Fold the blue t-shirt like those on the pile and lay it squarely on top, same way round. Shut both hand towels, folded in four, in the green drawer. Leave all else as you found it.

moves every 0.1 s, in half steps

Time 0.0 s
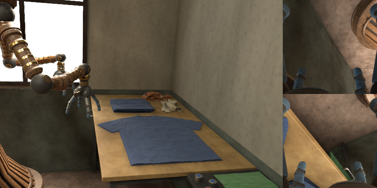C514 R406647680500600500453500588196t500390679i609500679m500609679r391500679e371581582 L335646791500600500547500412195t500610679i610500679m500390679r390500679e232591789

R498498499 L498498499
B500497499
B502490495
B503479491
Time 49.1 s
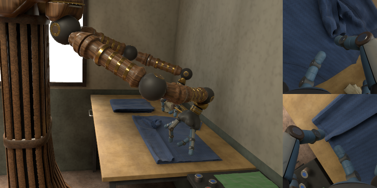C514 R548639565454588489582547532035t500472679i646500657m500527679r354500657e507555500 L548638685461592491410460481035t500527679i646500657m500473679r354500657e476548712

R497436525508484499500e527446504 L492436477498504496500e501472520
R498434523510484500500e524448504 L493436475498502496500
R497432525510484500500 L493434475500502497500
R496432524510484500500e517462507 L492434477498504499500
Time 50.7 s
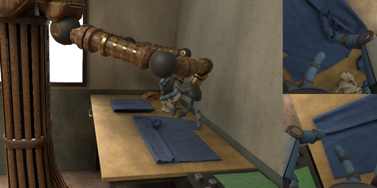C514 R548607576459591491571538559035t500472679i646500657m500527679r354500657e515531499 L544607674468594493407467485040t500530679i646500657m500470679r354500657e472535724

R513510495501508491500 L454510510505480493500
R513510495500508490500 L452514510505480493500e462516537
R516512494500508490500 L452520510505478493500
R517512493500510490500 L452524510506476492500
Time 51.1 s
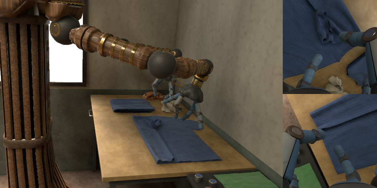C514 R553611575465594493577532554035t500472679i646500657m500527679r354500657e514532497 L533611676475597492409474466059t500539679i646500657m500461679r354500657e462538734

R519514491500510490500 L453528508506474492500
R519514491500510490500 L452534506506474492500
R520516492501510488500 L452538506506474492500
R520516492501510488500 L453542504506474492500e456530521
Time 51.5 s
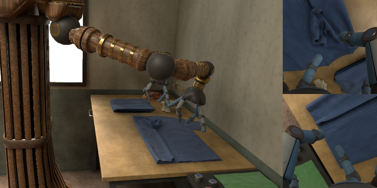C514 R558614573472596496584526548035t500472679i646500657m500527679r354500657e513533495 L524619677483598492417482448059t500539679i646500657m500461679r354500657e450546741

R520516492501510488500 L458548505506474492500e457530516
R520514492501510488500 L459552503506472492500e458536512
R521516490499512487500 L462552502507472490500
R521516490499512487500 L463554501507474490500
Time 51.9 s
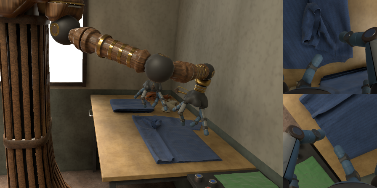C514 R563618572480598498589519540035t500472679i646500657m500527679r354500657e512535493 L516631678492600495429491430059t500539679i646500657m500461679r354500657e439553745

R520514492501510488500e496502495 L466554500506474492500
R520516492501510488500 L470556498506474492500
R520514492499510487500 L474554499507474493500
R519514491501510488500 L476554496507478493500e477532491
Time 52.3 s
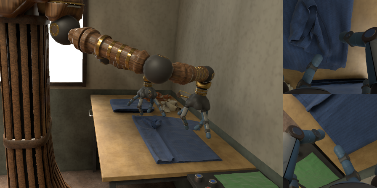C514 R569622570488599499594511533035t500472679i646500657m500527679r354500657e511536491 L510644678498600499444498417059t500539679i646500657m500461679r354500657e431563744

R519514491501510488500 L481556496505484493500e482528490
R517514493501510488500 L482556497502488497500e485530487
R516512494500508490500 L485558497500492500500e489532485
R516510494500508490500 L490554498500494500500e494526484
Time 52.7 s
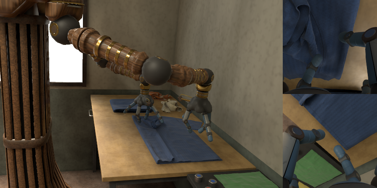C514 R573625568496600500596504527035t500472679i646500657m500527679r354500657e509537490 L507657677500600500451500413059t500539679i646500657m500461679r354500657e426569742

R513512495500508493500 L506534499
R511510495500506493500 L520510499
R505506496 L528498498
L530498499
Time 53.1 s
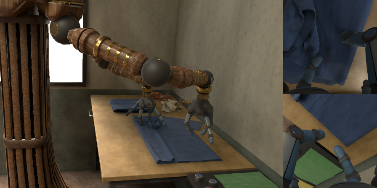C514 R576627568500600500597500523035t500472679i646500657m500527679r354500657e509538489 L512660677500600500452500412059t500539679i646500657m500461679r354500657e429571739

L530498499
L529498501
L529498501e530494489
L532498500e531492487
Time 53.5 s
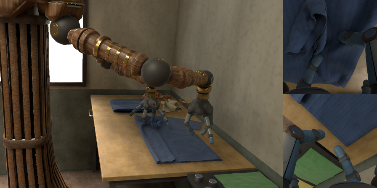C514 R576627568500600500597500523035t500472679i646500657m500527679r354500657e509538489 L519660677500600500452500412059t500539679i646500657m500461679r354500657e434570737

L532498500e530494485
R498498499 L530498499e528496485
L533498499e529496483
L533498501e529496483
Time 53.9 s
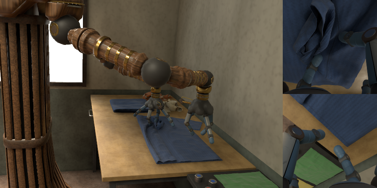C514 R576627568500600500597500523035t500472679i646500657m500527679r354500657e509538489 L525660677500600500452500412059t500539679i646500657m500461679r354500657e440569734

L532498500e529494483
L532498500e529494483
L532498500e530494482
L532500500m501499500
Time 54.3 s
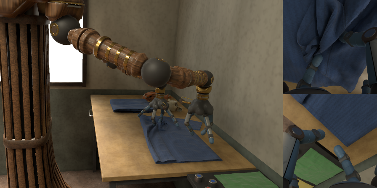C514 R576627568500600500597500523035t500472679i646500657m500527679r354500657e509538489 L534660677500600500452500412059t500539679i646500657m500461679r354500657e446568731

L532498500
L532498500
L532498500
L532498500
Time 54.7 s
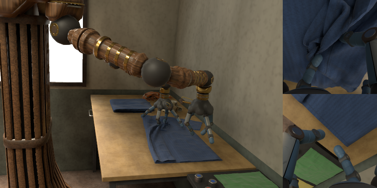C514 R576627567500600500597500523035t500472679i646500657m500527679r354500657e509538489 L541660677500600500452500412059t500539679i646500657m500461678r354500657e451567727

L532500500m501499501
L532500500e530490477
L529498501e529488479
L529498501e528490478
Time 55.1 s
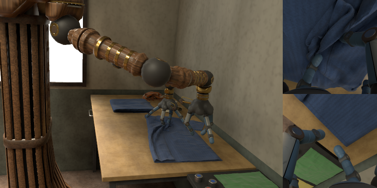C514 R576627567500600500597500523035t500472679i646500657m500527679r354500657e509538489 L548660677500600500452500412059t500539679i646500657m500461679r354500657e456565723

L529498501m500498500
L529498501
L529498501
L529496501
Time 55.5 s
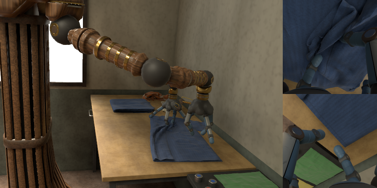C514 R576627567500600500597500523035t500472679i646500657m500527679r354500657e509538489 L555660677500600500452500412060t500539679i646500657m500460679r354500657e461563719

L537480504501508498500
L545464509501516498500
L541454511498522499500
L532446510498526499500m500501500e531460490
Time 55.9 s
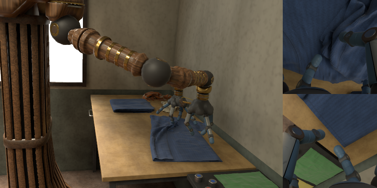C514 R576627567500600500597500523035t500472679i646500657m500527679r354500657e509538489 L564652679500600500441500419061t500539679i646500657m500459679r354500657e468559715

L523442509500528500500
L516438509501528498500
L511436508500528500500
L507436507500528500500
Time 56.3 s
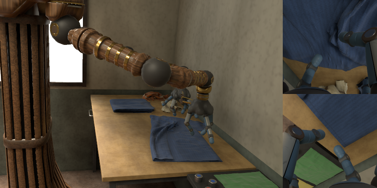C514 R576627567500600500597500523035t500472679i646500657m500527679r354500657e509538489 L568639681500600500424500434060t500539679i646500657m500460679r354500657e471550717

L507438507500526500500e515464503
L504440505500526500500e515464503
L503442502500524500500e512468501
L499452502500520500500e510476500
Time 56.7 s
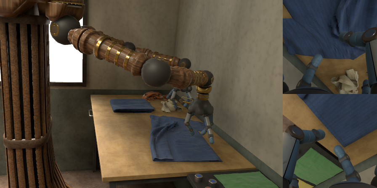C514 R576627567500600500597500523035t500472679i646500657m500527679r354500657e509538489 L570626682501600500413501450059t500539679i646500657m500460679r354500657e472543720

L497472500
hold
hold
hold
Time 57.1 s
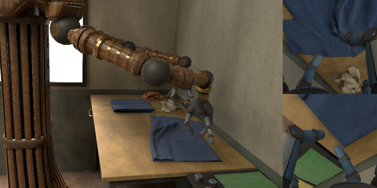C514 R576627567500600500597500523035t500472679i646500657m500527679r354500657e509538489 L570624682500600500412500452059t500539679i646500657m500460679r354500657e472541721

hold
hold
L497496500
R496498502
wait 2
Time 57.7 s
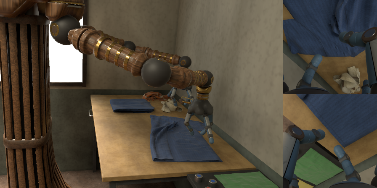C514 R576627568500600500597500523035t500472679i646500657m500527679r354500657e509538489 L570624682500600500412500452059t500539679i646500657m500460679r354500657e472541721

hold
R484486501500492503500 L479486495498510503500
R469476503503482507500 L462472491495518507500
R461470504503478507500 L454464490494522508500
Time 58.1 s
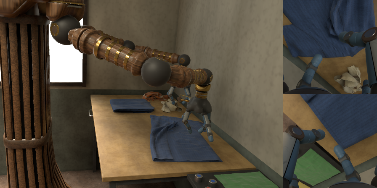C514 R571624568497600501595503532035t500472679i646500657m500527679r354500657e508537487 L565621680497600498408497460059t500539679i646500657m500460679r354500657e471540723

R458470507503476510500e502484497 L449464489493522507500
R457468506502472511500 L448462488493524507500
R457466506502470511500 L446460487493526510500e494482515
R454466507504470512500 L443458484492528511500
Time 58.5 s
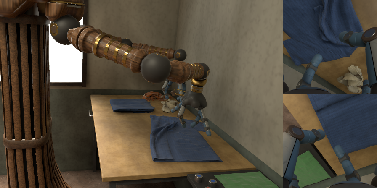C514 R563618569490600501587508549035t500472679i646500657m500527679r354500657e508534485 L555613678492600495403491476059t500539679i646500657m500460679r354500657e467538729

R452466506504470512500 L440456485492530511500
R451464507504470512500 L440456485492530511500
R448462508502470514500 L440454485494528513500
R448462508502468514500e509482509 L441456483494528513500e497484508
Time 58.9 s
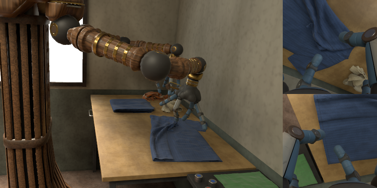C514 R552610571481598500572514568035t500472679i646500657m500527679r354500657e507531483 L542604674484598492401484499059t500539679i646500657m500460679r354500657e463535733

R451464507502468511500 L441456483492528511500e497486508
R454466507502470511500 L443458484492528511500e500478507
R454468507502472514500 L444458485492528511500e503456510
R457468506502474511500 L447460485492526511500e506444509
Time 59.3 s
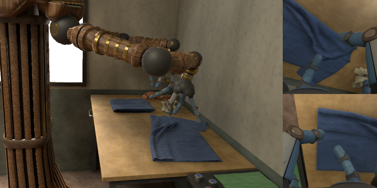C514 R541602572472596496551518584035t500472679i646500657m500527679r354500657e508528483 L528594670474596492406477523059t500539679i646500657m500460679r354500657e461529737

R458470507502474511500 L450462484493524510500e504444508
R462472505502476511500 L453466487496522509500e506458502
R466476503501480508500 L461470490494518508500e507478497
R479486502501488506500 L476482493495510507500
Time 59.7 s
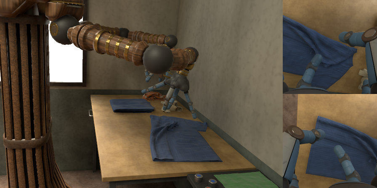C514 R533597573468594493535519592035t500472679i646500657m500527679r354500657e509525484 L519587667468594492412473538059t500539679i646500657m500460679r354500657e461520739

hold
hold
hold
hold
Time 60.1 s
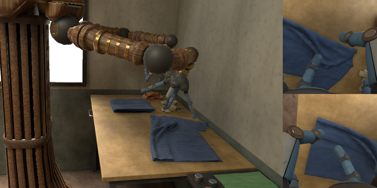C514 R533597573466594493534519592035t500472679i646500657m500527679r354500657e509525485 L519587667466594492412472539059t500539679i646500657m500460679r354500657e461520739

hold
L516502509500508497500t500495500m500505500
L538508519499516494500m500510500
L548512522499520492500t500495500m500505500
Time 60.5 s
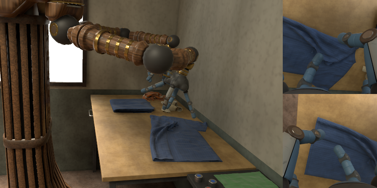C514 R533597573467594493534519592035t500472679i646500657m500527679r354500657e509525485 L524588670468595494415474546050t500535679i646500657m500466679r354500657e463520738

L550516523498520489500t500495500m500505500
L550520523498522489500t500495500m500503500e521496480
L550524523500524490500t500493497i498500502m500511496r502500502
L552526524499524487500t500498500i501500500m500502500r499500500
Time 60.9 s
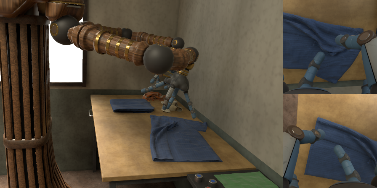C514 R533597573466594493534520592035t500472679i646500657m500527679r354500657e509526485 L536593675474596497423481560036t500529677i645500658m500473677r355500658e466520734

L551532521499524487500t500493497i498500502m500510495r502500502
L550538523499526487500t500487494i493500505m500518491r507500505
L548542522498526486500t500502501i500500499m500497501r500500499
L544546521498526486500i503500498r497500498e510514485
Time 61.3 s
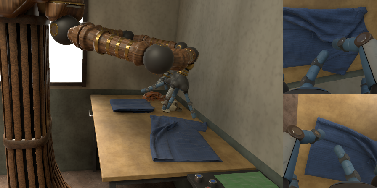C514 R533597573467594493534519592035t500472679i646500657m500527679r354500657e509525485 L548602680482598499434488575023t500523676i642500660m500480674r358500660e469524731

L541548519499528487500i504500497r496500497e513514482
L539550518498528486500i502500499m500494503r498500499
L536554515498528486500
L531556515498526486500
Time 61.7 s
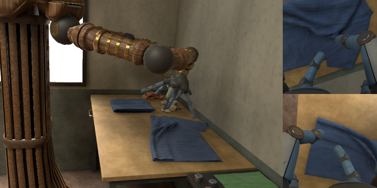C514 R533597573467594493534519592035t500472679i646500657m500527679r354500657e509525485 L557614684490600500451495587040t500530679i646500657m500470679r354500657e470528728

L526556511498526486500
L523556509499526487500e500526490
L520556507499524487500
L517556504500518490500
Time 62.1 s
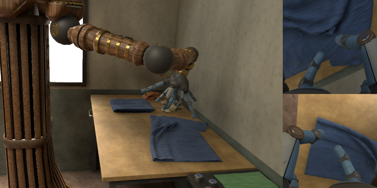C514 R533597573466594493534519592035t500472679i646500657m500527679r354500657e509525485 L563625686497600500466499594040t500530679i646500658m500470679r354500658e470534727

L514560505499514494500
L509562504500510497500
L508564503501508498500e513532468
L506562502501508498500e513528468
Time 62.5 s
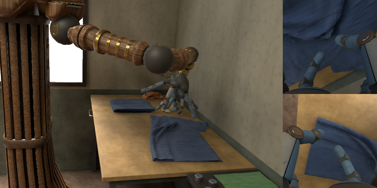C514 R533597573467594493534519592035t500472679i646500657m500527679r354500657e509525485 L566641687499600500476500597040t500530679i646500658m500470679r354500658e471541722

L504556501500506497500e511528471
L500532500
L498510499
hold
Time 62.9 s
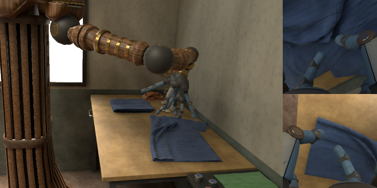C514 R533597573466594493534519592035t500472679i646500657m500527679r354500657e509525485 L567647687500600500477500597040t500530679i646500658m500470679r354500658e472545719

hold
L496506499
L496516499
L494524498
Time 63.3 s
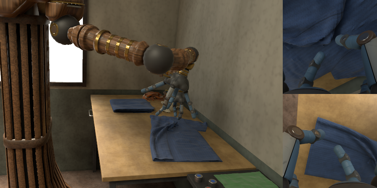C514 R533597573466594493534519592035t500472679i646500657m500527679r354500657e509525485 L566650686500600500477500597040t500530679i646500658m500470679r354500658e471546719

L494526498
L494528498
L494528498
L494524498
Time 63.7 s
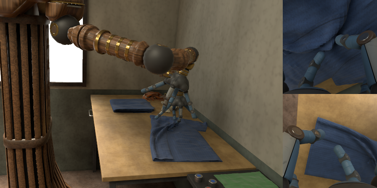C514 R533597573466594493534519592035t500472679i646500657m500527679r354500657e509525485 L566656686500600500477500597040t500530679i646500658m500470679r354500658e471550717

L496520499
L496510499
L496502499
hold
hold
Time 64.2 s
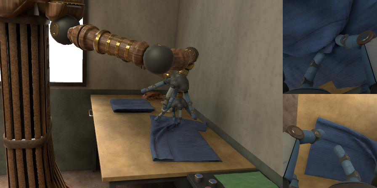C514 R533597573466594493534519592035t500472679i646500657m500527679r354500657e509525485 L565658686500600500477500597040t500530679i646500658m500470679r354500658e471551716

Lt500498500m500503500
Lt500495500m500505500
Lm500505500
Lt500495500m500506500
Lt500495500m500506500
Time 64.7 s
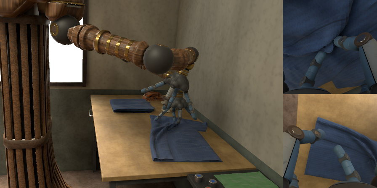C514 R533597573466594493534519592035t500472679i646500657m500527679r354500657e509525485 L565658686500600500477500597030t500525679i646500658m500475679r354500658e471551716

Lt500495500m500506500
Lt500495500m500506499
Lt500495500m500506499
Lt500495500m500506500
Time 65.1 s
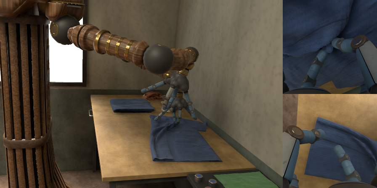C514 R533597573466594493534519592035t500472679i646500657m500527679r354500657e509525485 L565658686500600500477500597017t500519679i646500658m500482679r354500658e471551716

Lt500495500m500505500
Lt500495500m500505500
Lt500495500m500506500
Lt500495500m500506500
